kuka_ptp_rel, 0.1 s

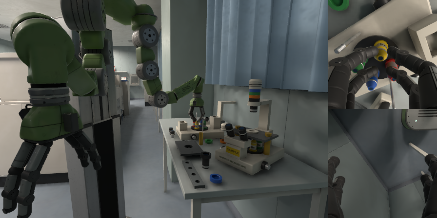R joints 59 -52 86 76 125 142 -24, 232 -446 1007, 0 0 -100, 0 100 0, 126, tips 18 -74 147, 18 74 147, -18 74 147, -18 -74 147. L joints 52 2 7 104 118 150 63, 302 486 921, 0 0 -100, -100 4 0, 12, tips 19 14 146, 18 -14 147, -18 -14 147, -18 14 147. Torso joints 825. Base. Camera 530 -648 1195, -38 91 -17, 93 38 -2

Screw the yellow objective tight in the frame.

L: PTP_REL {A1 0.17, A2 0.41, A3 -1.44, A4 1.17, A5 0.77, A6 -0.58, A7 12.98}
L: GRIP(12.7)
